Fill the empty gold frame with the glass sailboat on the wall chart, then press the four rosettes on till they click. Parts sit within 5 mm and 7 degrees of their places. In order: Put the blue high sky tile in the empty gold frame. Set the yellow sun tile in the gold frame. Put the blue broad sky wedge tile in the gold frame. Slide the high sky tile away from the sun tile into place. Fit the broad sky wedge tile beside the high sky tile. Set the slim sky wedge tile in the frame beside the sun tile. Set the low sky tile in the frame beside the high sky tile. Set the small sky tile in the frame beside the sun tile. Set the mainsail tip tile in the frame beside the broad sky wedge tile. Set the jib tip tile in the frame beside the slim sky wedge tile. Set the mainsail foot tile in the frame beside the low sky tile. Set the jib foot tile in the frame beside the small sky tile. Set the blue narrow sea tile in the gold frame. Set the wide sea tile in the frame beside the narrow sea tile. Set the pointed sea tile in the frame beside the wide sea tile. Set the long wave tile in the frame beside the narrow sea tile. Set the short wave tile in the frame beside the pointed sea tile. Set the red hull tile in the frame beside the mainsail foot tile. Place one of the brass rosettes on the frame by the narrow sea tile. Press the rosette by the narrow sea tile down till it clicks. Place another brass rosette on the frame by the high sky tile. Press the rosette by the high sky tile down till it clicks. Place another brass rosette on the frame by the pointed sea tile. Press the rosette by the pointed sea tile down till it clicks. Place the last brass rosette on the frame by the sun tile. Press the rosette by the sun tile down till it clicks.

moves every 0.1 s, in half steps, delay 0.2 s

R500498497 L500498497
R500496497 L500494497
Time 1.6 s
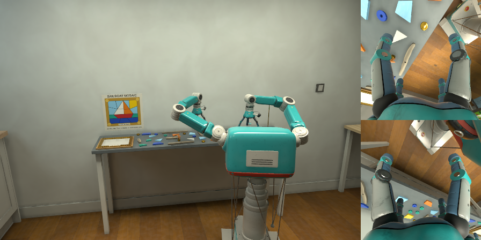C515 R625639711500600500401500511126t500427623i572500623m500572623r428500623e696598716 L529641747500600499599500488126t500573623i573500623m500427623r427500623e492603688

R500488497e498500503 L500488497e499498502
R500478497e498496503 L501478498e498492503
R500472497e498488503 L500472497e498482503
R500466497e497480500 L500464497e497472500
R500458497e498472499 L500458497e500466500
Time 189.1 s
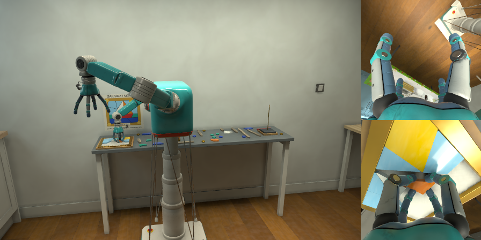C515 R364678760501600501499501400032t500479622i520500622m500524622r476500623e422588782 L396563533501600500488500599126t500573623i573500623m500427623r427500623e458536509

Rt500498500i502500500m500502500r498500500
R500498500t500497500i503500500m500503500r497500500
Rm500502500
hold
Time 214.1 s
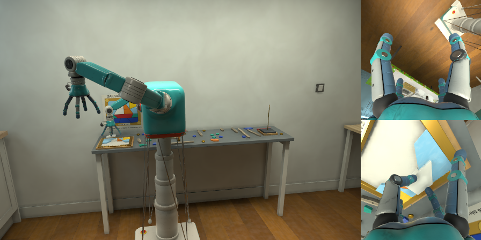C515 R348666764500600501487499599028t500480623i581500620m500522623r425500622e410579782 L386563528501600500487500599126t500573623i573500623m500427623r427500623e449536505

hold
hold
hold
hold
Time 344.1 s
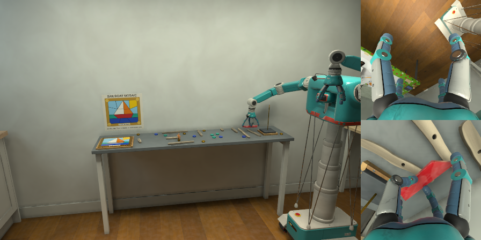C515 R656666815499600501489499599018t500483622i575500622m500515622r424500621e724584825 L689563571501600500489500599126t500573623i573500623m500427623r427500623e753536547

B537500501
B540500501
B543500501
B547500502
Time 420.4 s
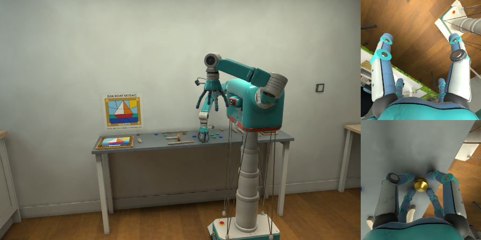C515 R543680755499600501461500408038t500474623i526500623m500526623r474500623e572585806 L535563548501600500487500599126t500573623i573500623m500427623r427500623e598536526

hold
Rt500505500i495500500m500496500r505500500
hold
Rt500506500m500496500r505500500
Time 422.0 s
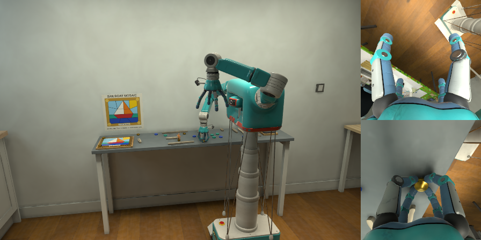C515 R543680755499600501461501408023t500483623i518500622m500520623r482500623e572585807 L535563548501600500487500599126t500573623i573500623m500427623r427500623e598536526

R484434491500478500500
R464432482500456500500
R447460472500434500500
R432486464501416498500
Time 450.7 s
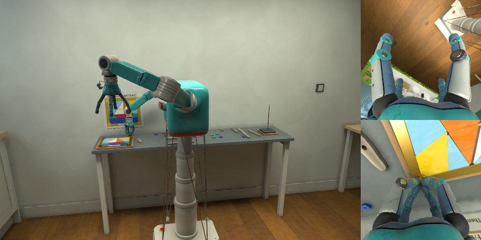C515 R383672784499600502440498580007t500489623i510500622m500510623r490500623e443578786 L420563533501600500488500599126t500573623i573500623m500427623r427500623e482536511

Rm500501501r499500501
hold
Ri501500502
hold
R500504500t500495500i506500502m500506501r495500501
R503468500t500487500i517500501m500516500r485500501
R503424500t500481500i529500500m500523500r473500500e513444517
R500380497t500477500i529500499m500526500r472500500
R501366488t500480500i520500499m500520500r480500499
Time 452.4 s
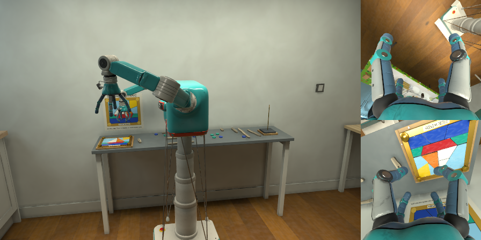C515 R378632757499600502440498580071t500458623i542500623m500542623r458500623e443560787 L420563533501600500488500599126t500573623i573500623m500427623r427500623e482536511

R498500479
R502498494
hold
hold
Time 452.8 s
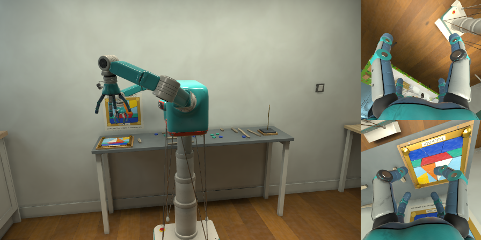C515 R376633748500600502440498580071t500458623i542500623m500542623r458500623e436562783 L420563533501600500487500599126t500573623i573500623m500427623r427500623e483536511

hold
hold
hold
hold
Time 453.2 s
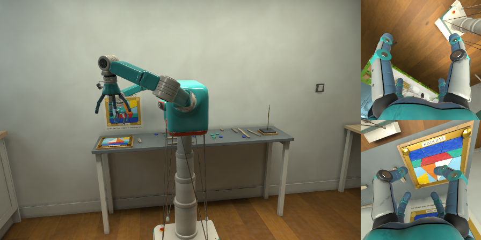C515 R376633748499600502440498580071t500458623i542500623m500542623r458500623e436562783 L420563533501600500487500599126t500573623i573500623m500427623r427500623e483535511

hold
hold
hold
hold
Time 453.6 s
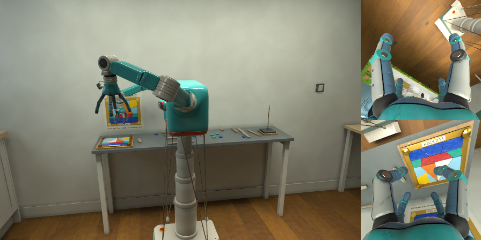C515 R376633748499600502440498580071t500458623i542500623m500542623r458500623e436562783 L420563533501600500487500599126t500573623i573500623m500427623r427500623e483535511

done
